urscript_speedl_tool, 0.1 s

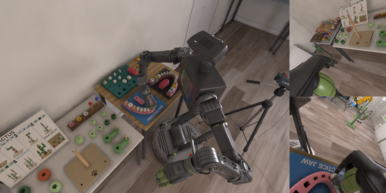R 60 1048 702, -2 100 7, 55 8 -83, 5, tips 15 31 124, 16 57 125, 7 45 64, -10 42 57, -22 42 52. L 122 797 185, 0 100 0, 98 0 18, 96, tips 15 12 123, 21 -106 124, 4 -106 125, -13 -107 122, -28 -104 102. Base. Camera 1124, 1 80 61, 100 -1 0

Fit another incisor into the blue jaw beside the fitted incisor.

speedl(in_tool([-0.006, -0.001, 0.026, 0.00, 0.00, 0.00]), a=5) # right
rq_move(255) # right
set_thumb([0.000, 0.000, 0.000]) # right
set_index([0.000, 0.000, 0.000]) # right
set_middle([0.000, 0.000, 0.000]) # right
set_ring([0.000, 0.000, 0.000]) # right
set_little([0.000, 0.000, 0.000]) # right
speedl(in_tool([0.000, 0.000, 0.000, 0.00, 0.00, 0.00]), a=5) # left
rq_move(0) # left
set_thumb([0.000, 0.000, 0.000]) # left
set_index([0.000, 0.000, 0.000]) # left
set_middle([0.000, 0.000, 0.000]) # left
set_ring([0.000, 0.000, 0.000]) # left
set_little([0.000, 0.000, 0.000]) # left
set_base([0.000, 0.000, 0.00])
